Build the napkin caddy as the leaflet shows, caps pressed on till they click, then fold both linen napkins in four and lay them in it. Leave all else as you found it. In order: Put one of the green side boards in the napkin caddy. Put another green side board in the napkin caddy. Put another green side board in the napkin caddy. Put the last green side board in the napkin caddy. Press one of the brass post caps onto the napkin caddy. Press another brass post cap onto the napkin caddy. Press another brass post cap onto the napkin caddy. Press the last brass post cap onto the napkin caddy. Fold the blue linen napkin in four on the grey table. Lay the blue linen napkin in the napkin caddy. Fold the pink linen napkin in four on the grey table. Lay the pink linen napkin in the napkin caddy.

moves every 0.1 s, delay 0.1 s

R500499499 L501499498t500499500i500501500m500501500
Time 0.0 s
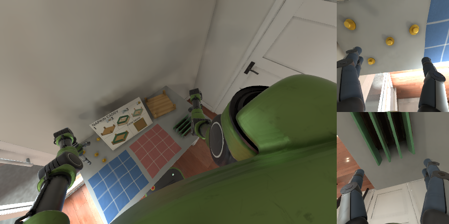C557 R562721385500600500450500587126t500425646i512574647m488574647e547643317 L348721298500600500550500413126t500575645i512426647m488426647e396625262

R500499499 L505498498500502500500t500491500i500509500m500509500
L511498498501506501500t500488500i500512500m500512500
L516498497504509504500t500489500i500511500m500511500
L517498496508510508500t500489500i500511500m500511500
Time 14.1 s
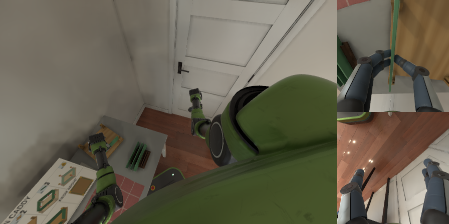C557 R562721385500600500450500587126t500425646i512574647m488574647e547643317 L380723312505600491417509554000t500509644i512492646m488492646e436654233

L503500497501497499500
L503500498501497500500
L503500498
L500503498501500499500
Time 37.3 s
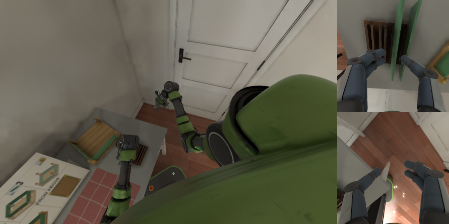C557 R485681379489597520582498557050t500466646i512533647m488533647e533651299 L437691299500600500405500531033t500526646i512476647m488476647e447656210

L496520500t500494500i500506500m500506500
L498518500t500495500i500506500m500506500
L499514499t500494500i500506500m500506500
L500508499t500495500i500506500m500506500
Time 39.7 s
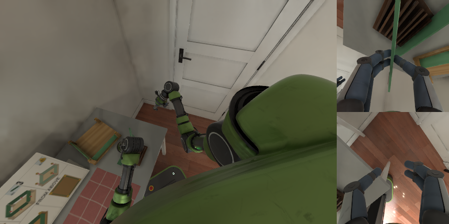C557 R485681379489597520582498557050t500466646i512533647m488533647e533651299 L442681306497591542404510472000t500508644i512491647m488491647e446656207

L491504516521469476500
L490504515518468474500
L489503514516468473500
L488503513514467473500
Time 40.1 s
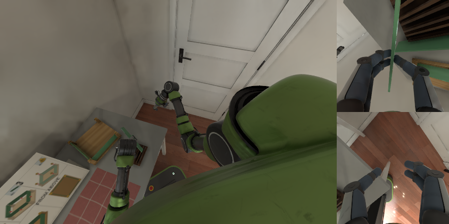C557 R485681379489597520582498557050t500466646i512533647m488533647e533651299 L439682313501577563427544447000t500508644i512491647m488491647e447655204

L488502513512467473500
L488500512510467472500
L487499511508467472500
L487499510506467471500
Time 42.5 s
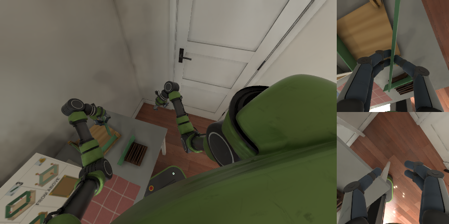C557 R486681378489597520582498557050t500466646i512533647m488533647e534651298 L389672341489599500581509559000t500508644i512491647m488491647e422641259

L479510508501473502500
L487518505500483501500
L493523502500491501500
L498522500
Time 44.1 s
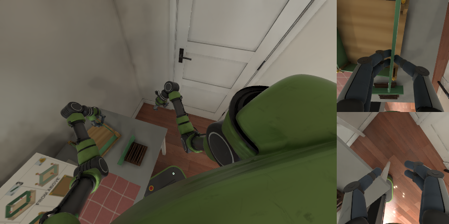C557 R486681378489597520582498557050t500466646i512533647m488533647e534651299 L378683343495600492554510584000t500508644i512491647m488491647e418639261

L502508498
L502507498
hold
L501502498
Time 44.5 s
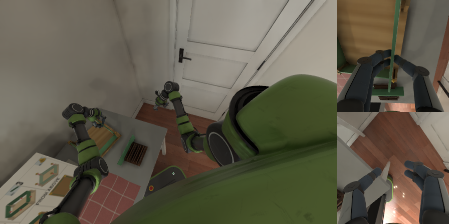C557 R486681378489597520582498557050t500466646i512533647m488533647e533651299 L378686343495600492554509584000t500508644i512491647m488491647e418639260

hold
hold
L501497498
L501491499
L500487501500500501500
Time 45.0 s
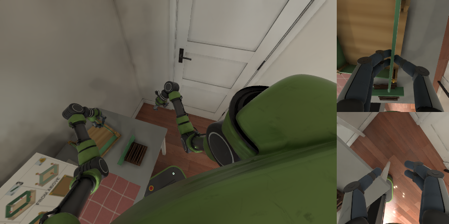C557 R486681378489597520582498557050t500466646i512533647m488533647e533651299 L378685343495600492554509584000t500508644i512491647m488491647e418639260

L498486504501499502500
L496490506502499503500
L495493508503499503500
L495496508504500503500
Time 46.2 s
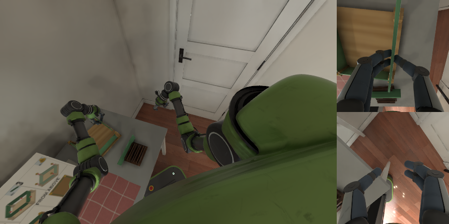C557 R486681378489597520582498557050t500466646i512533647m488533647e534651299 L376681347490599496553508585000t500508644i512492646m488492647e418638262

L501500499502500502500
L502500499503500504500
L503501498504499506500
L503500499505499506500
L503503498504499505500
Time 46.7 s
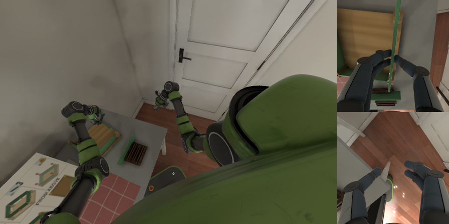C557 R486681378489597520582498557050t500466646i512533647m488533647e534651299 L376681347486599499552508585000t500508644i512492646m488492647e420639260

L502505499
L501505498501501502500
L500503498
L499501498501502500500
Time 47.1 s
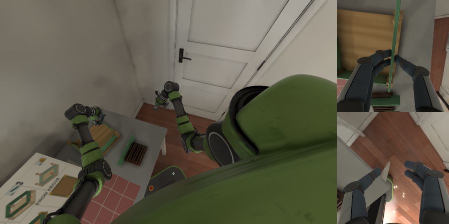C557 R486681378489597520582498557050t500466646i512533647m488533647e533651299 L376683347482598502551508586000t500508644i512492646m488492647e422642258

L499499497500502500500
L499500497500503500500
L500500497
L503502498500501500500
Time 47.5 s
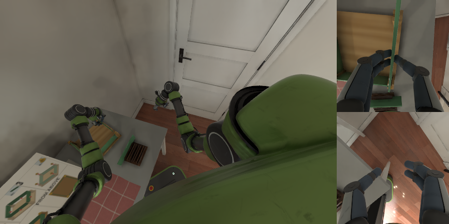C557 R486681378489597520582498557050t500466646i512533647m488533647e534651299 L376683347481598503553508584000t500508644i512492646m488492647e422642257

L505503499500499499500
L504505501498499497500
L502506501497499496500
L500506501496500495500
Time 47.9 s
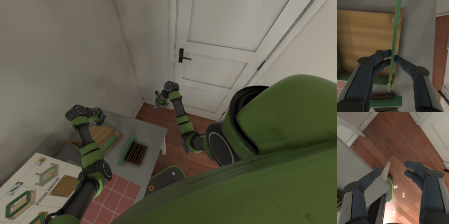C557 R486681378489597520582498557050t500466646i512533647m488533647e533651299 L377685347483598502554507584000t500508644i512492646m488492647e422642257

L499506500497500495500
L499504499498499496500
L499502497499498498500
L499500496500497499500
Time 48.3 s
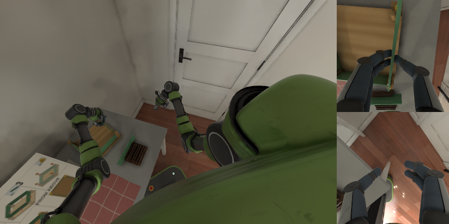C557 R486681378489597520582498557050t500466646i512533647m488533647e534651299 L377687347488599499554508584000t500509644i512492646m488492647e420640260

L499500496500497500500
L499500496500497500500
L499501496500497500500i500519490
L499503499499499499500
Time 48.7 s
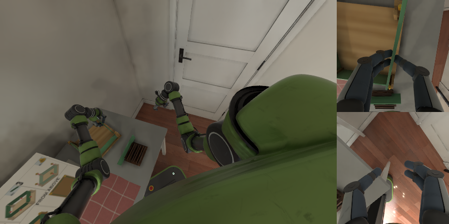C557 R486681378489597520582498557050t500466646i512533647m488533647e533651299 L377687346489599498551507586000t500509644i512493646m488491647e420640259

L500504501499502498500
L501503502
hold
hold
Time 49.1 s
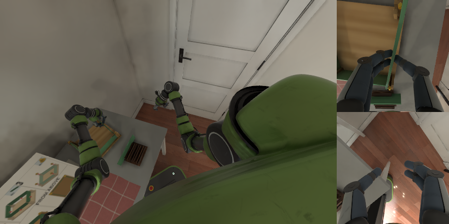C557 R486681378489597520582498557050t500466646i512533647m488533647e533651299 L376688346490599497552507585000t500509644i512493646m488491647e419639260

hold
L500504500
L500509499
L500514499
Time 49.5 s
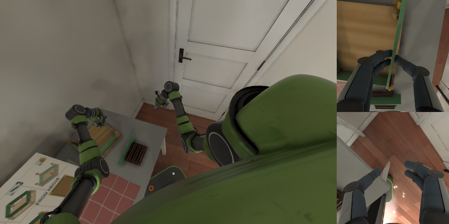C557 R486681378489597520582498557050t500466646i512533647m488533647e533651299 L376689347490599497552507585000t500509644i512493646m488491647e419639260

L500516499
L500517499i500518491m500523487
L500520499
L500523499t500478488i500517492m500519491
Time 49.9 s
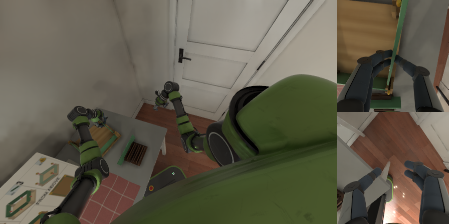C557 R485681379489597520582498557050t500466646i512533647m488533647e533651300 L376692348490599498552507585000t500509644i512493645m488492646e418640261

L499525498
L500521498
hold
hold
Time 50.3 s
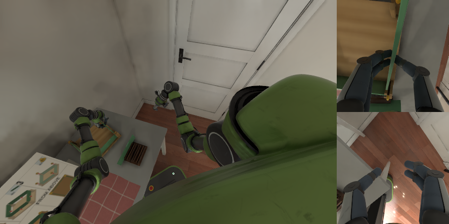C557 R485681379489597520582498557050t500466646i512533647m488533647e533651300 L376696348490599498552507585000t500507643i512492646m488490646e418639261

hold
hold
L500507497498501497500
L500502497496501495500
L499497497495502493500
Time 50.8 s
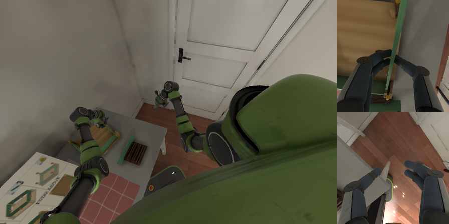C557 R485681379489597520582498557050t500466646i512533647m488533647e532651300 L376696348490600498552507585000t500507643i512492646m488490647e418639262

L499491497495502492500
L499485497495502491500
L500480497495501491500
L502481496495500492500
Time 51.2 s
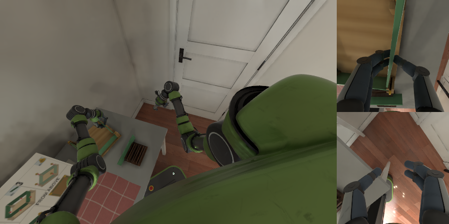C557 R486681378489597520582497557050t500466646i512533647m488533647e534651298 L376694346499600492555507583000t500508643i512491646m488490647e416635264

L505485495496499493500
L506492494497498495500
L507496494498498497500
L505499496499498498500
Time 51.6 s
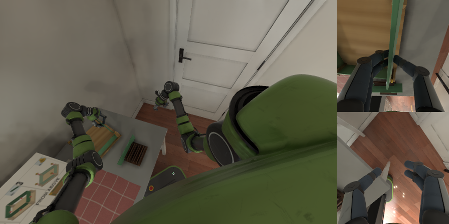C557 R486681378489597520582498557050t500466646i512533647m488533647e534651299 L378689345507599487555507583000t500507643i512491646m488490647e413633266

hold
hold
hold
L501497499
L501494499
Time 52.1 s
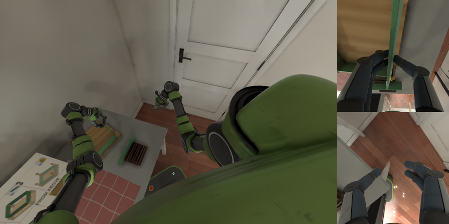C557 R486681378489597520582497557050t500466646i512533647m488533647e534651299 L379689344509599486554507584000t500507643i512491646m488490647e413633266

L502491499499499502500
L504490499498498503500
L505492499497497504500
L506494499496496505500
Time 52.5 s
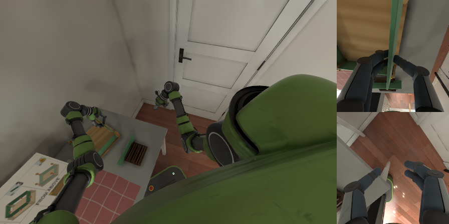C557 R486681378489597520582497557050t500466646i512533647m488533647e534651299 L379686344508599486553508584000t500507643i512491646m488490647e414633266

Lt500481489i500520490m500521489
hold
L501499499
hold
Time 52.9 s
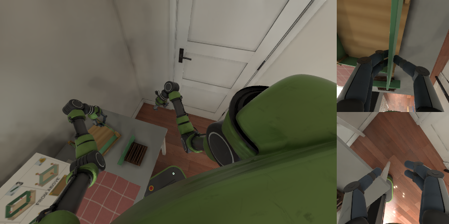C557 R486681378489597520582498557050t500466646i512533647m488533647e533651299 L380685344504598482550513586000t500507643i512491646m488490647e415634266

hold
L500500500501500502500
L500502501501500503500
L500504500501500504500
L501505499501500503500
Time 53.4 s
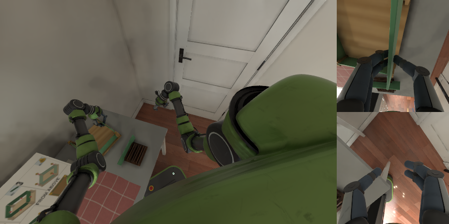C557 R486681378489597520582498557050t500466646i512533647m488533647e534651299 L380686345502598483549514586000t500507643i512491646m488490647e416634266

L500504498501501502500
L500503498
L499501498501502500500
L499500497500502500500
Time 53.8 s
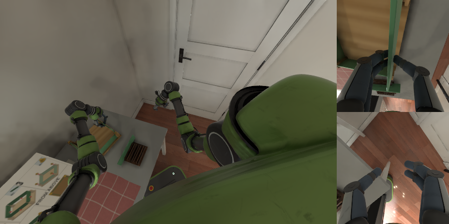C557 R486681378489597520582498557050t500466646i512533647m488533647e534651299 L380687345500599484550514586000t500507643i512491647m488491647e417635265

L499500496500503500500
L500500497
L503502498
L505503500500499499500
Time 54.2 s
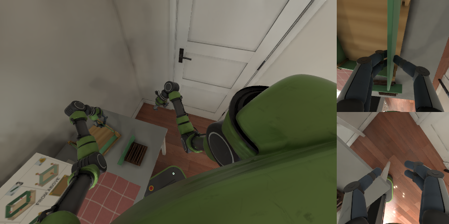C557 R486681378489597520582498557050t500466646i512533647m488533647e534651299 L380687344500599484552514584000t500507643i512491647m488491647e417635265

L505505500498499498500
L503506500497499496500
L502506500496500495500
L501506499497500494500
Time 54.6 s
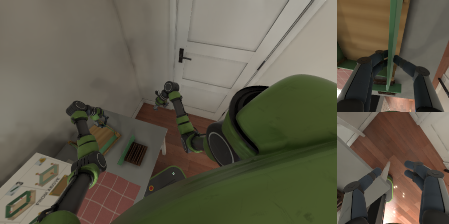C557 R486681378489597520582497557050t500466646i512533647m488533647e534651299 L381689344502598482552515584000t500507643i512491647m488490647e416635266

L501503498498499496500
L500501497499498498500t500481490i500521489m500520490
L500500496500497499500
L500500496500497500500
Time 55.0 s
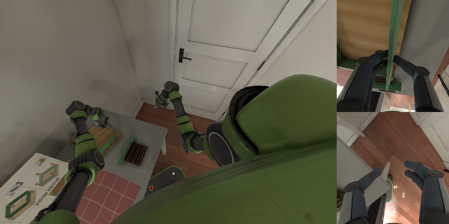C557 R486681378489597520582498557050t500466646i512533647m488533647e534651298 L381691344507598479551514585000t500507643i512491646m488490647e415632267

L499500496500497500500
L499501496500497500500
L500503498499499499500
L500505500499502499500
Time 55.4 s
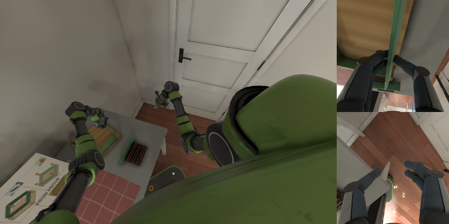C557 R486681378489597520582498557050t500466646i512533647m488533647e533651298 L381691343508598480549514586000t500507643i512492646m488490647e414633267

L501504501499503499500
hold
hold
hold
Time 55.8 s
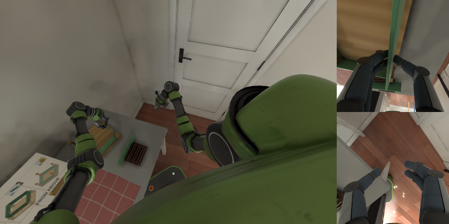C557 R486681378489597520582497557050t500466646i512533647m488533647e534651299 L381692344509597478551515585000t500507643i512492646m488490647e414632268

hold
hold
L500499500
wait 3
L501503500
L501508500
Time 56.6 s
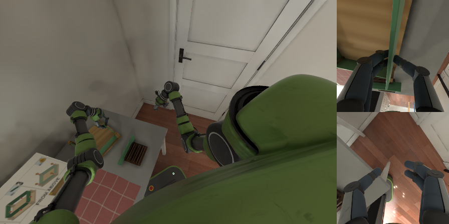C557 R486681378489597520582497557050t500466646i512533647m488533647e534651299 L381692344509597478551515585000t500507643i512492646m488490647e414632268

L502513500
L501515500
L502516500
L501515500
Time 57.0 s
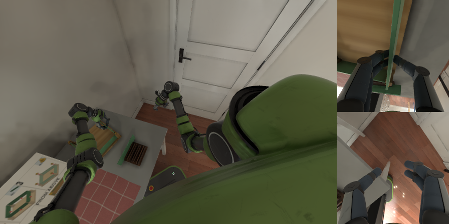C557 R486681378489597520582497557050t500466646i512533647m488533647e534651299 L381697344509597478551515585000t500507643i512491646m488490647e414631269

L501514500
L501512500
L501508500t500482491i500521489m500521490
hold
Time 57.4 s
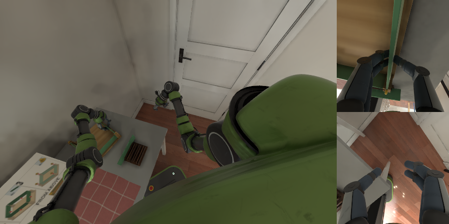C557 R486681378489597520582497557050t500466646i512533647m488533647e534651299 L381702344509597478551515585000t500507643i512491646m488490647e413630270

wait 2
L501500499t500490496i500511495m500511496
L501501499t500499500i500501500m500501500
L500500498t500501500i500499500m500499500
Lt500503500i500498500m500498500
L500498497t500504499i500497499m500497499
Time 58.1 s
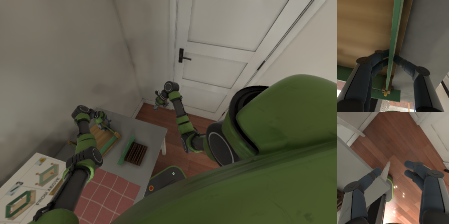C557 R486681378489597520582498557050t500466646i512533647m488533647e533651299 L381702344508597478551514585003t500509644i512489647m488488648e413630270

L500495497t500509500i500491499m500491499
L500487498t500516501i500486500m500487499
L500479498t500513502
L501468499500501500500
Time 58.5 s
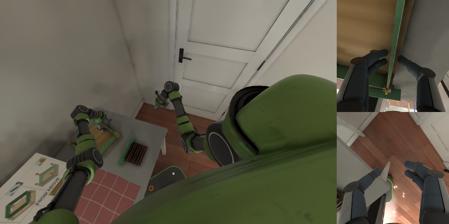C557 R486681378489597520582498557050t500466646i512533647m488533647e534651299 L381700344509597478551514585025t500521644i512479646m488479647e413631269

L502460498500504500500
L507460494501517500500
L513465488501531500500
L519475483502544500500
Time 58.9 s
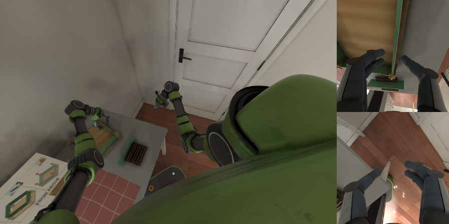C557 R486681378489597520582498557050t500466646i512533647m488533647e534651299 L382688343506597478560514579034t500526645i512475647m488474646e414632268

L522483481504550502500
L523491480513547507500t500501500
L524495478523541513500
L524497476528538518500
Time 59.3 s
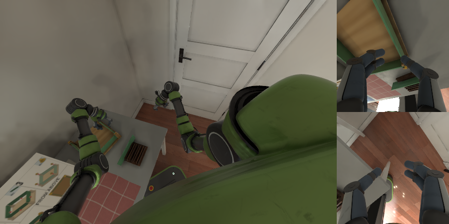C557 R486681378489597520582498557050t500466646i512533647m488533647e534651298 L388683337491599488592513538035t500526645i512475647m488474646e419636264

L524498475528539522500
L523498477523542525500
L522499479518545528500
L520499481512547530500
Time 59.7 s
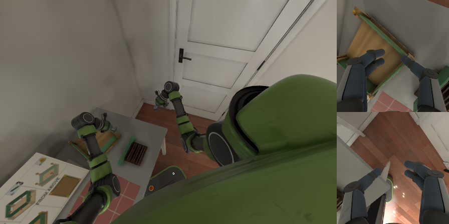C557 R486681378489597520582498557050t500466646i512533647m488533647e533651299 L395682331470591529595532499035t500527645i512475647m488474646e432650244

L518500482507547531500
L516499484503547532500
L515499485500546533500
L514499485497546533500
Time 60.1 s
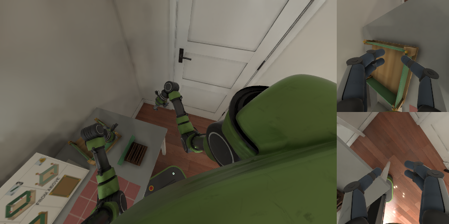C557 R485681378489597520582498557050t500466646i512533647m488533647e533651299 L401681326463574555564564458035t500527645i512475647m488474646e442655228

L514500486493546533500
L514499487489545532500
L513499488485545532500
L513498487481544530500
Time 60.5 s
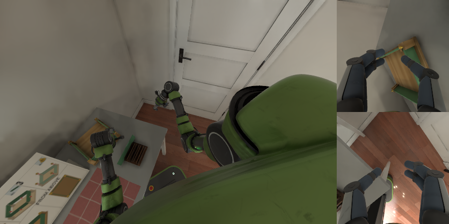C557 R485681379489597520582498557050t500466646i512533647m488533647e533651299 L406681322470566568506573432035t500527645i512475647m488474646e447656218

L514498487477543529500
L515497487473542526500
L516497487470542524500
L517496486468542520500
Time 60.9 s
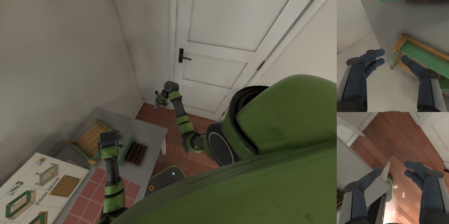C557 R485681379489597520582498557050t500466646i512533647m488533647e533651299 L411681318480576562448545427035t500527645i512475647m488474646e448656215

L519497484466542516500
L521496482464542511500
L523497481464543506500
L524498480465544501500
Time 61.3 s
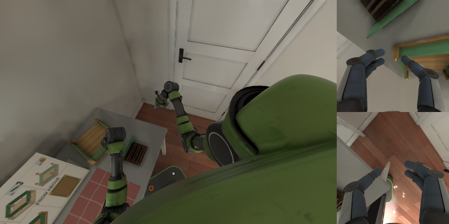C557 R485681379489597520582498557050t500466646i512533647m488533647e533651299 L418680312489593535412507453035t500527645i512475647m488474646e447656219

L524501480468545497500
L521505481476545497500
L518511483486544499500
L514517486494536500500
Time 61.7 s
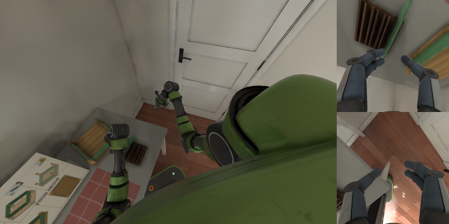C557 R485681378489597520582498557050t500466646i512533647m488533647e533651299 L426681305501600503400501503035t500527645i512475647m488474646e447656223

L509523490498525501500
L505522494500513501500
L502518498
L501510499
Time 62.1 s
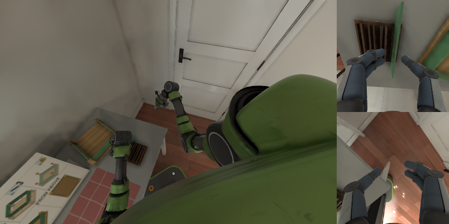C557 R485681379489597520582498557050t500466646i512533647m488533647e533651299 L428688302500600499405500531035t500527645i512475647m488474646e447656215

hold
hold
L500500499
hold
hold
